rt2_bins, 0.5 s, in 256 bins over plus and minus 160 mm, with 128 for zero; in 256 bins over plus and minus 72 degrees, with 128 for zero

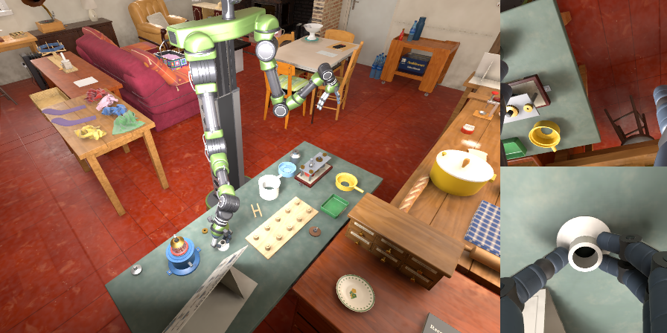R 524 -542 789, 0 1 -100, -9 100 1, 24, tips 0 -21 145, 12 20 146, -12 20 146. L 385 480 1067, 0 0 -100, 34 94 0, 126, tips 0 75 145, 12 -74 147, -12 -74 147. Base. Camera 1136 -902 1875, -56 51 -66, 69 72 -3

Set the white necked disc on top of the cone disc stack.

0 126 124 154 128 128 128 214 128 128 128 128 128 128 128 128 128 128 128 128 128 128 128 0 128 128 128 128 128 128 128 128 128 128 128 128
